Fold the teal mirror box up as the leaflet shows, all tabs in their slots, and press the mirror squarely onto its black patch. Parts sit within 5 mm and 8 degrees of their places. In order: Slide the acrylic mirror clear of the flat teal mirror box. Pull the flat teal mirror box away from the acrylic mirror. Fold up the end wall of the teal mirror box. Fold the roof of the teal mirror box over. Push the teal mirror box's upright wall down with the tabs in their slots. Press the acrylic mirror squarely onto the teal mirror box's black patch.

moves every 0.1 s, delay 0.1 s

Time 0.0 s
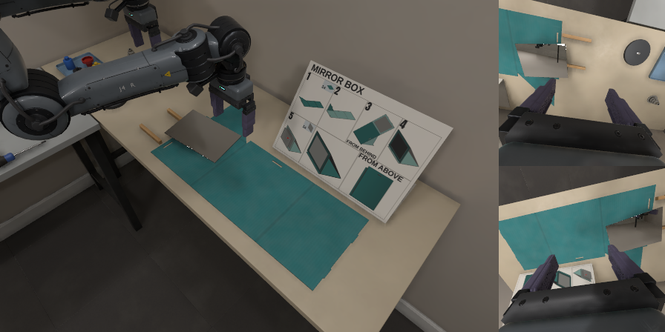C550 R491632397500600500428500570094e410585356 L425627472500600500429500570094e339581445

hold
B500497499
B499489496
B497479493
B495469489
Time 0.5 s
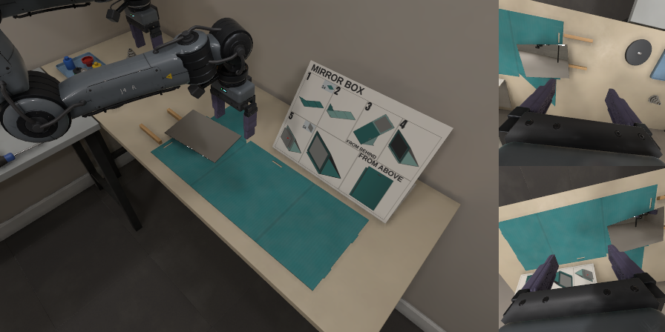C550 R493632394500600500429500570094e411585355 L427627470500600500429500570094e341581443

B494459486
B494451483
B493445481
B492440479
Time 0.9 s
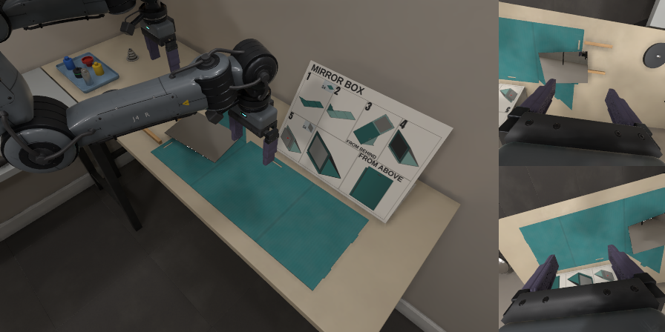C550 R505632371500600500432500574094e420585338 L443627450500600500432500574094e353581430

B491437478
B490435477
B490435477
B491437478
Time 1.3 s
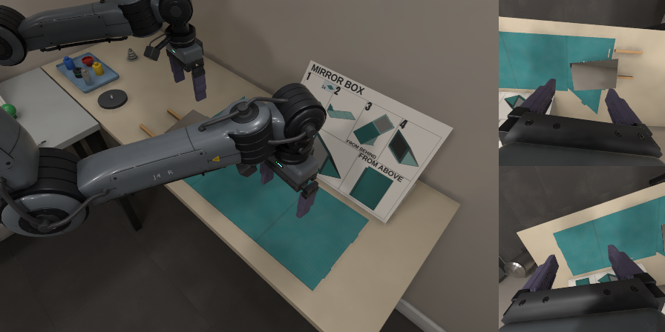C550 R521632337500600500438500578094e434585311 L464627421500600500438500578094e373581407

B492441480
B493446481
B493453483
B494460486
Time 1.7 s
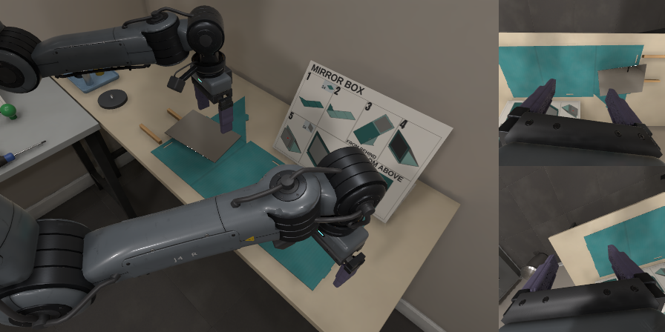C550 R533632306500600500443500582094e445585284 L482627392500600500443500582094e391581384

B496469490
B498479493
B499490496
hold
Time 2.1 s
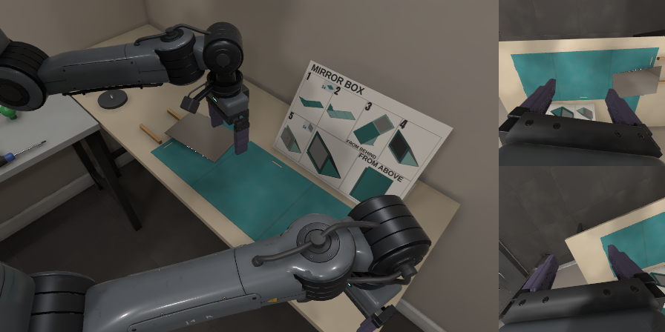C550 R538632291500600500445500584094e450585269 L490627379500600500445500584094e399581371

hold
hold
hold
hold
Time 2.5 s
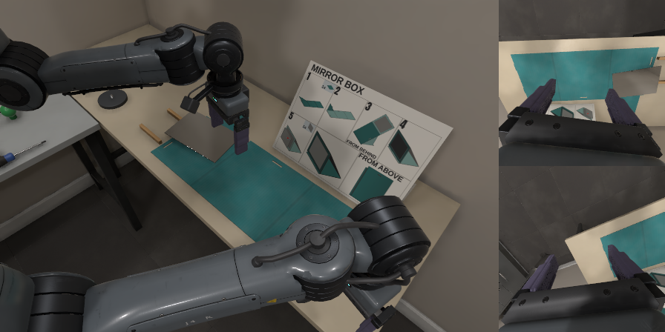C550 R538632291500600500445500584094e450585269 L489627379500600500445500584094e400581370

hold
hold
R500504500e500504500 L500504500e500504500
R500510500e500510500 L500510500e500510500
R500516500e500517500 L500516500e500517500
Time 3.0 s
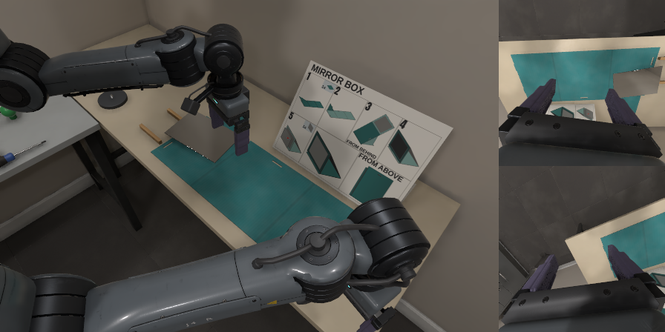C550 R538634291500600500445500584094e450586269 L490629379500600500445500584094e400582370

R500521500e500520500 L500521500e500520500
R500526500e500521500 L500526500e499521500
R500525500e499520500 L500525500e499521500
R500521500e500520500 L499522500e500520500
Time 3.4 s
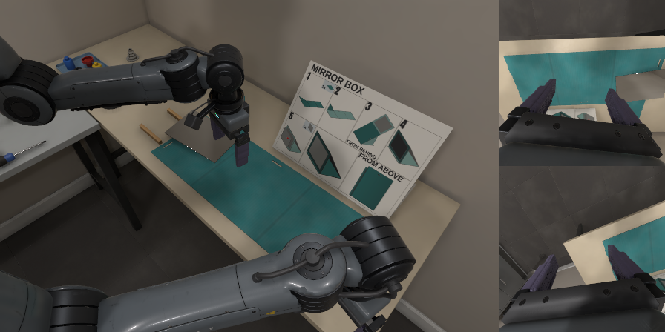C550 R538644291500600500445500584094e450594269 L490639379500600500445500584094e400590370

R500519500e500520500 L500520500e500520500
R500520500e500520500 L500520500e500520500
R500520500e500520500 L500519500e500520500
R500519500e500520500 L500519500e500520500
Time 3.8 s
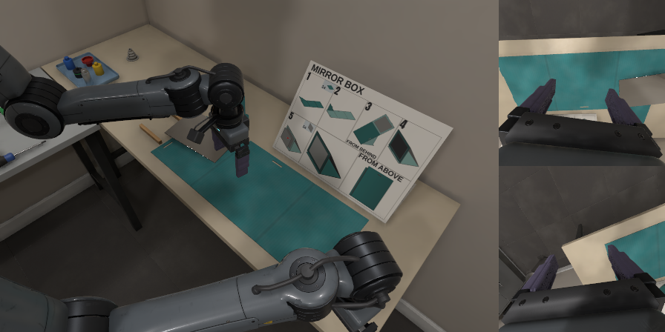C550 R538653291500600500445500584094e450603269 L489648379500600500445500584094e400599370

R500519500e500520500 L500519500e500520500
R500520500e500520500 L500520500e500520500
R500520500e500520500 L500520500e500520500
R500520500e500520500 L500520500e500520500
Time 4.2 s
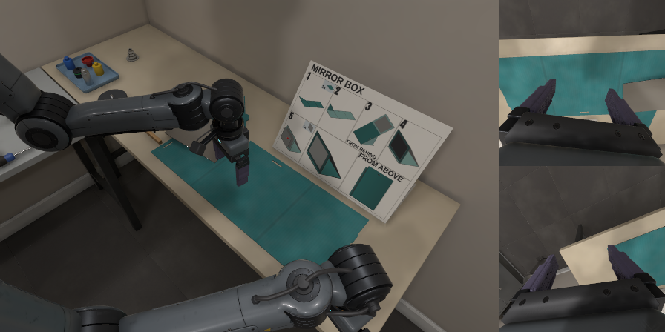C550 R538662291500600500445500584094e450612269 L489657379500600500445500584094e399608370

R500519500e500520500 L500519500e500520500
R500515500e500520500 L500515500e500520500
R500509500e501516500 L500509500e501516500
hold
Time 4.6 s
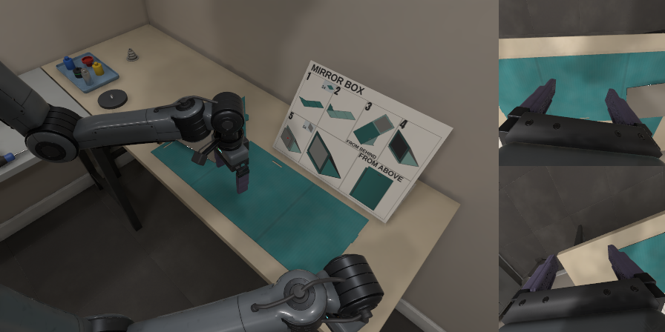C550 R538669291500600500445500584094e450621269 L489664379500600500445500584094e400617370

hold
hold
hold
hold
R498501504501502499460 L500501503501500499500
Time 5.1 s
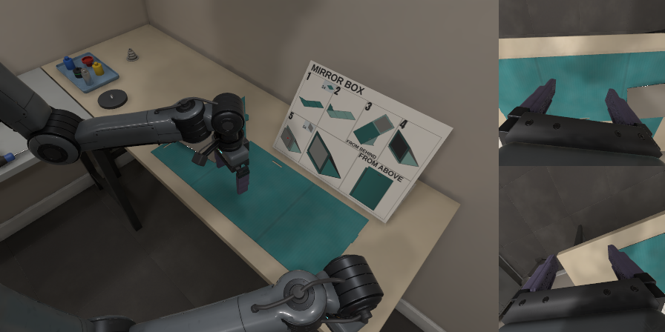C550 R538670291500600500445500584094e450623269 L489664379500600500445500584094e400618370

R496502509501505497460 L499501507503500498500
R492503517502510495460 L497502511505501498500
R490503522504513493500 L497502513506501498500
R489503526504515491500 L497502517507501496500
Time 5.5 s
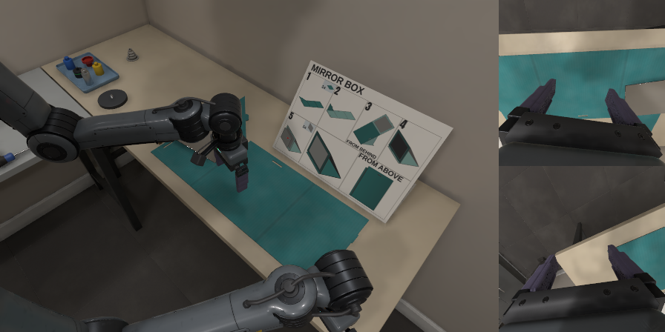C550 R536670295504600502452501588093e447623268 L489665382502600504446498584094e398619373

R488503527504516491460 L496503521508501495500
R488503527504516491466 L495503523509501495500
R489503527505516491500 L496502523510502495500
R489502527505516491500 L497503524510502495500
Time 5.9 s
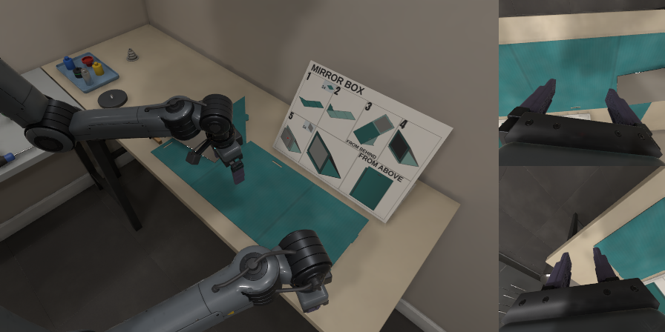C550 R531671306519598505475500597035e441624262 L487666390509598516446491584094e392620381

R488503527504516491500 L497502524510501495500
R488503527504516491500 L496502524510501495500
R489503526505515491500 L496502524510502494500
R488502526505515491500 L496502524510502494500
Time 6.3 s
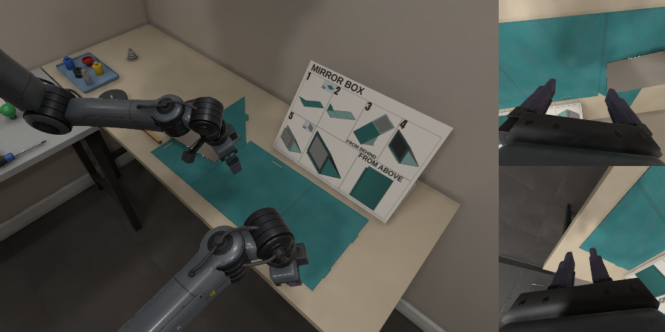C550 R526673318534594504499496600030e445622252 L486667401517593531447482583094e387618394

R487503527504516492500 L496502524510501495500
R488503526504516492500 L497501524510501495500
R488502526505516492500 L496501524510502495500
R487503526506514492500 L493503524507502495500
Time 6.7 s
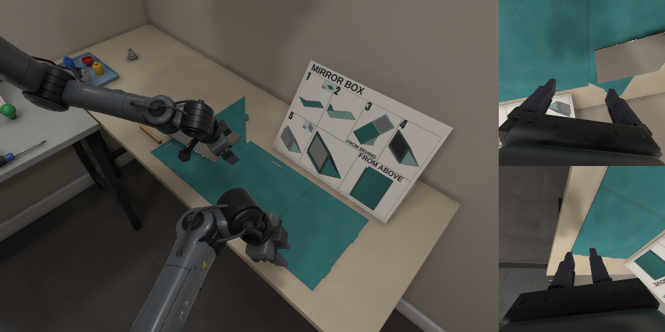C550 R521674330547588501522487597030e462619252 L484667411525586545447473580094e383612409

R487504526508511494500 L492505525504502495500
R486505528512507496500 L491506524502502496500
R486505529515504498500 L490507524500503496500
R486505530517501499500e465510499 L487509524498503497500
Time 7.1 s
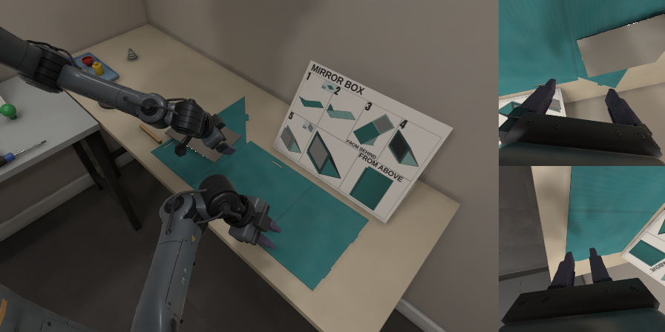C550 R515675342555583503537472589030e465619262 L481669422533580551448470580094e378607418

R487505531519500499500e466508495 L486510525495503497500e473501499
R488505530520499498500e469505496 L487510525493504497500
R487504531520499498500e473504498 L485510525493504497500
R487504531519499499500e478503500 L485511525492504497500
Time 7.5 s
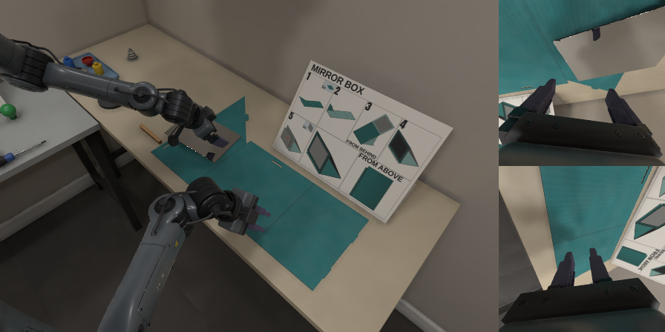C550 R510678355557578525538448577030e450623261 L475673433539581544451478584094e366608418

R488504530519499499500e483502502 L486510525492503497500
R488504530520499498500e486501503 L487509524493503498500
R487504530520499498500e489501505 L487510522493504498500
R488503529519500499500 L488508519494503498500
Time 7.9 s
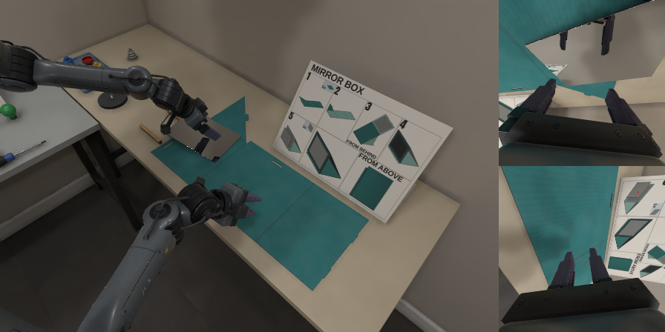C550 R504679369559566546536427559030e442624263 L469678444544584532455490589094e359607417

R489502526517500499500 L491506516495502498500
R492502519513499499500 L494504512496502499500
R495501511508499499500 L495503508497501499500
R498500506 L498502504
